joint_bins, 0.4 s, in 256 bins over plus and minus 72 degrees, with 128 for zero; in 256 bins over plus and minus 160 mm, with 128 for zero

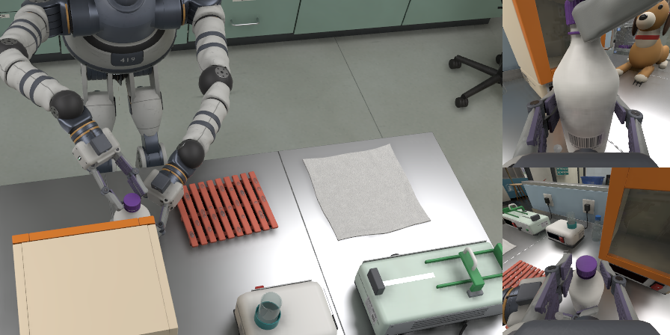R joints 135 23 82 54 -77 -39 4, 719 -98 213, 79 44 -44, 48 -88 0, 48. L joints 108 0 107 33 -68 -22 -39, 732 -91 100, 68 -70 -21, -72 -69 0, 79. Torso joints 378. Camera 1680 -242 1512, -59 25 -77, 25 96 12

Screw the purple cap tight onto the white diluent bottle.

119 120 149 97 153 108 75 16 128 128 128 128 128 128 128 148 128
